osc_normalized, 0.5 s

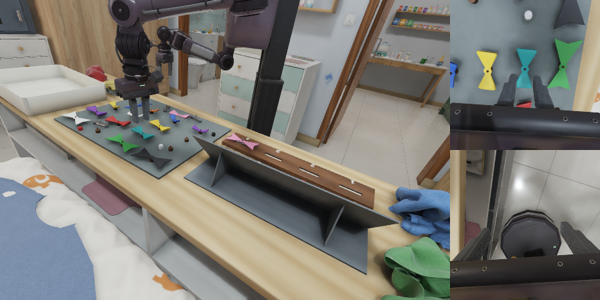R 442 -110 835, 0 0 -100, -26 -96 0, 110. L 394 501 857, 0 -1 -100, 67 74 -1, 25. Base. Camera 184 1130 1157, -9 -84 -53, -99 3 12

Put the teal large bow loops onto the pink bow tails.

[-0.002, -0.001, 0.001, 0.000, 0.000, 0.000, -1.00, -0.005, 0.003, -0.144, 0.000, 0.000, 0.000, 0.54, 0.000, 0.000, 0.000]
